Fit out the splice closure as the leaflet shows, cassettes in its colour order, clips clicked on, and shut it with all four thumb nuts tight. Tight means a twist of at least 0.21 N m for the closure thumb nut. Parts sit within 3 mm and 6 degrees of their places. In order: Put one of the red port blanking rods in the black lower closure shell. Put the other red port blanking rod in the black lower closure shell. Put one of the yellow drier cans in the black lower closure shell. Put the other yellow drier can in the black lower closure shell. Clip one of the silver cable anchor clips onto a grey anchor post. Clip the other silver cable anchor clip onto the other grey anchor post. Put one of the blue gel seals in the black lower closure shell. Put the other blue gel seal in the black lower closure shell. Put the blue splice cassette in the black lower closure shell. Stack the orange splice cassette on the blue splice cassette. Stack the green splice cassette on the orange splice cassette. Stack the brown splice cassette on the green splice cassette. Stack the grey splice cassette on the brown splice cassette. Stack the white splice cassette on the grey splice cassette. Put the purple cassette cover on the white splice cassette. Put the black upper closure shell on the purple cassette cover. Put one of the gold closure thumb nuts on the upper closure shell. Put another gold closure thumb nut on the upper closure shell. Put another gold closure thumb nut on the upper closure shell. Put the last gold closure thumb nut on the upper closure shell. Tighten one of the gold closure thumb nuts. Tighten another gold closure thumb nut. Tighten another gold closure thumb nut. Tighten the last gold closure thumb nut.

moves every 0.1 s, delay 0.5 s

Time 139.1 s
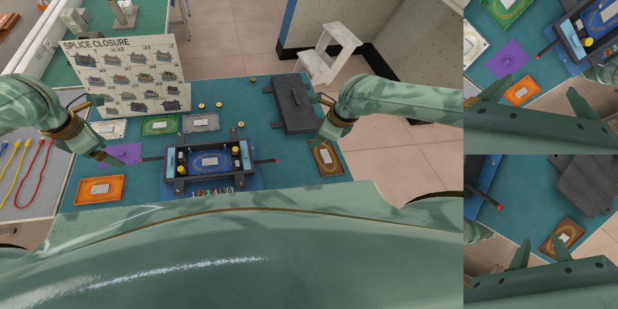C566 R572622313500600500557500582042e628546273 L407608298500600500571500430110e362549242

L463517481500517500500
L461517481500518500500
L461517481501519501500
L463519482501519501500
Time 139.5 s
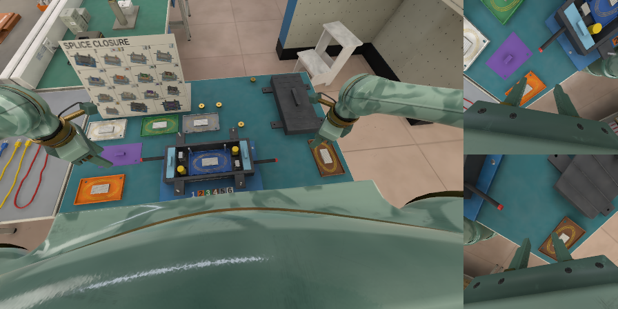C566 R572622313500600500557500582042e628546273 L399612294500600500565500424054e360546236

L467523483500518500500
L474528487500516500500
L482531491500514501500
L491530495500511501500
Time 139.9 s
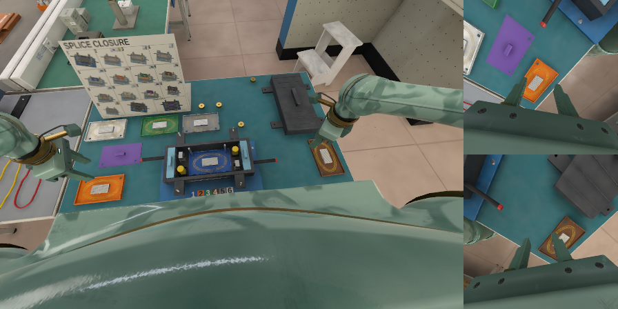C566 R572622313500600500557500582042e628546273 L384619286501600500545499411054e359535226

L497527497500508500500
L499523499501504500500
L499518500501502500500
L500510500
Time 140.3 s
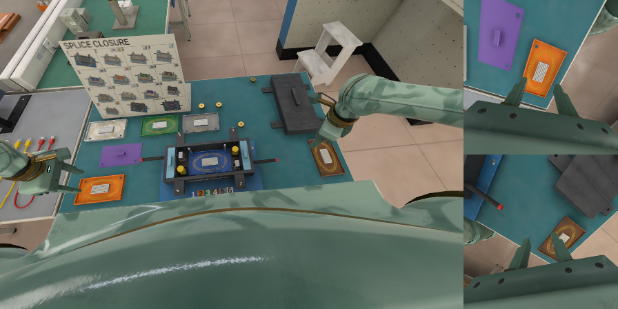C566 R572622313500600500557500582042e628546273 L372628281501600500523500403054e359531223

hold
hold
hold
hold
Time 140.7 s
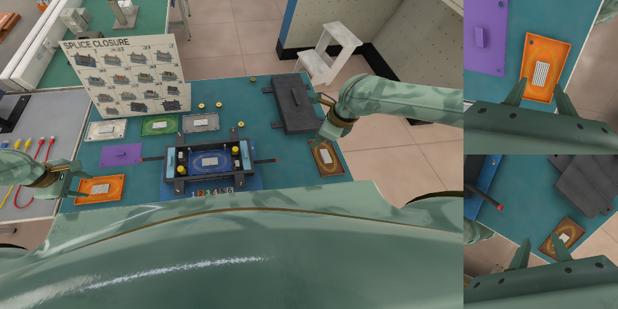C566 R572622313500600500557500582042e628546273 L369641279500600500511500401054e359537226

L501506500
L501513500500500501500
L502518500
L502519501
L501517501
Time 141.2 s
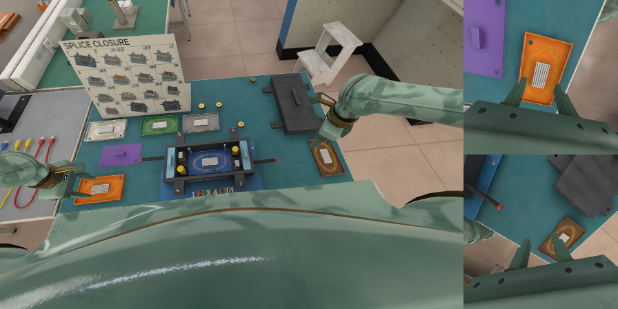C566 R572622313500600500557500582042e628546273 L369643279500600500510500401054e359539227

L501513500
L500508499
L500505500
hold
